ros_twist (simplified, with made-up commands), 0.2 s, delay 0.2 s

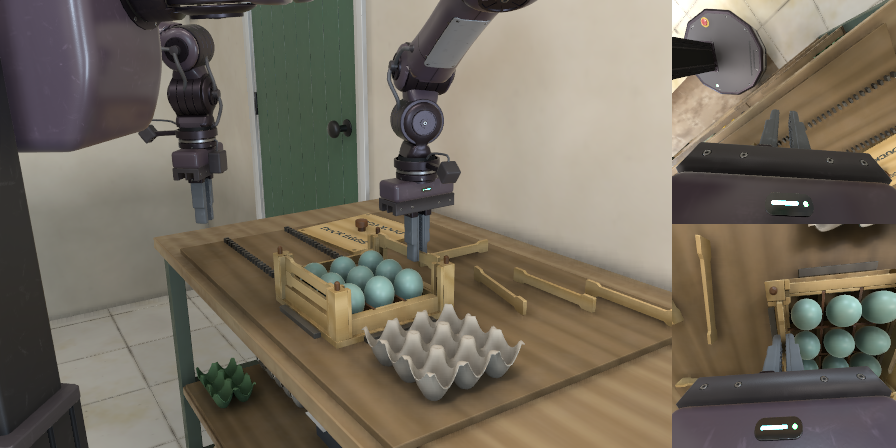R 344 -416 95, 0 0 -100, -64 77 0, 5. L 395 -41 137, 0 0 -100, 100 -4 0, 13. Base. Camera -599 -469 416, 94 18 -28, 18 -98 -3

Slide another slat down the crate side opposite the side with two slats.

right_twist: {linear: {x: 0.003, y: -0.003, z: -0.052}, angular: {x: 0.00, y: 0.00, z: 0.00}}
right_gripper: {position: 0.000}
left_twist: {linear: {x: 0.000, y: 0.000, z: 0.000}, angular: {x: 0.00, y: 0.00, z: 0.00}}
left_gripper: {position: 0.013}
cmd_vel: {linear: {x: 0.000, y: 0.000}, angular: {z: 0.00}}
